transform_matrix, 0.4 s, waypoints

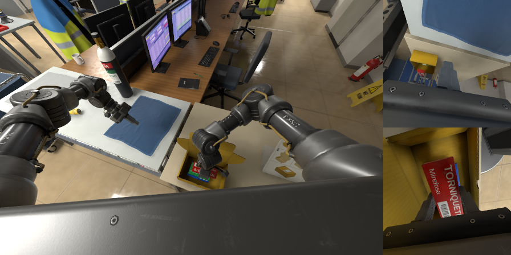R 293 -87 118, 3 0 -100, -93 38 -3, 48. L 570 282 192, -23 -60 -77, 94 -35 0, 0. Base. Head -4 57. Camera 120 -5 811, 54 -4 -84, -8 -100 0
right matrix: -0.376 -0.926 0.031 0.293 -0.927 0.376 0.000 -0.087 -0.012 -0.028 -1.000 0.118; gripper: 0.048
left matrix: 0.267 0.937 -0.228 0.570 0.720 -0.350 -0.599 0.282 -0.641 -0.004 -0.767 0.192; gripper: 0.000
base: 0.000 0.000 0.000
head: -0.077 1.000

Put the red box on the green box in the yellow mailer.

right matrix: -0.393 -0.919 0.030 0.301 -0.920 0.392 -0.007 -0.072 -0.005 -0.031 -1.000 0.118; gripper: 0.039
left matrix: 0.274 0.933 -0.232 0.570 0.716 -0.359 -0.598 0.282 -0.642 -0.003 -0.767 0.192
base: 0.000 0.000 -0.001
